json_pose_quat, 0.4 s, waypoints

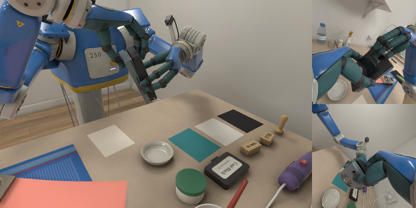R 565 -156 1049, 14 37 -92, 10 92 39, 31, tips 26 23 124, 16 71 126, 4 68 124. L 567 -130 997, -41 -83 -37, -91 42 6, 74, tips 16 -4 125, 20 -96 127, 4 -91 126. Camera 943 -427 1170, -65 60 -47, 68 74 1
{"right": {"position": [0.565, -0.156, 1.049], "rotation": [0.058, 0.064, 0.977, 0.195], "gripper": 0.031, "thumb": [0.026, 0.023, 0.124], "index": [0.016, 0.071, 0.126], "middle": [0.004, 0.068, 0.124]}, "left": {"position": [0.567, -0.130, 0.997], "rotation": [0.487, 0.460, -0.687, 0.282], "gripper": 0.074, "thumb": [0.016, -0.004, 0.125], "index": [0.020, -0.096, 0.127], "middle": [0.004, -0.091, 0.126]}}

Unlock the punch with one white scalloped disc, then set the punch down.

{"right": {"position": [0.568, -0.151, 1.051], "rotation": [0.059, 0.067, 0.977, 0.194], "gripper": 0.072, "thumb": [0.014, 0.000, 0.123], "index": [0.019, 0.091, 0.125], "middle": [0.004, 0.086, 0.125]}, "left": {"position": [0.564, -0.131, 0.998], "rotation": [0.488, 0.455, -0.690, 0.280], "gripper": 0.059, "thumb": [0.015, -0.042, 0.119], "index": [0.020, -0.079, 0.130], "middle": [0.005, -0.076, 0.124]}}
